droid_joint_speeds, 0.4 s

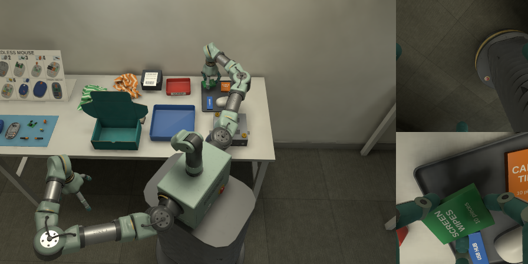R joints 112 80 -114 62 -121 109 -42, 384 -691 60, 0 0 -100, -98 22 0, 58, tips 0 -37 146, 31 18 146, -33 19 146. L joints 123 55 -109 112 -106 112 -57, 428 290 173, 0 0 -100, 25 -97 0, 142, tips 0 82 147, 71 -41 147, -71 -41 147. Torso joints 248. Base. Camera -340 499 1413, 34 -50 -80, -83 -56 -1

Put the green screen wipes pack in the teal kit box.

[0.23, 0.05, 0.18, 0.71, -0.36, 0.58, 1.35, 0.69, 0.000, 0.000, 0.000, 0.000, 0.000, 0.000, 0.000, 0.000, 0.000, 0.00, 0.00, 0.00, 0.00, 0.00, 0.00, 0.00, 0.00, 0.000, 0.000, 0.000, 0.000, 0.000, 0.000, 0.000, 0.000, 0.000, 0.000, 0.000, 0.000, 0.000]
